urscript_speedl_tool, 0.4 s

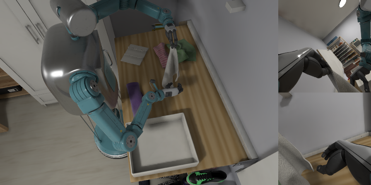R 120 974 670, 30 48 83, 95 -4 -32, 30, tips 15 24 125, 21 69 125, 4 70 125. L 112 772 796, 14 64 -75, -18 76 62, 0, tips 13 -38 125, 22 -48 125, 4 -48 125. Base. Camera 1915, -9 84 54, 99 11 0

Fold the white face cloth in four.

speedl(in_tool([0.001, -0.007, 0.007, -0.05, 0.02, 0.03]), a=5) # right
rq_move(175) # right
set_thumb([0.000, 0.000, 0.000]) # right
set_index([0.000, 0.000, 0.000]) # right
set_middle([0.000, 0.000, 0.000]) # right
speedl(in_tool([0.000, 0.000, 0.000, 0.00, 0.00, 0.00]), a=5) # left
rq_move(254) # left
set_thumb([0.000, 0.000, 0.000]) # left
set_index([0.000, 0.000, 0.000]) # left
set_middle([0.000, 0.000, 0.000]) # left
set_base([0.000, 0.000, 0.000])
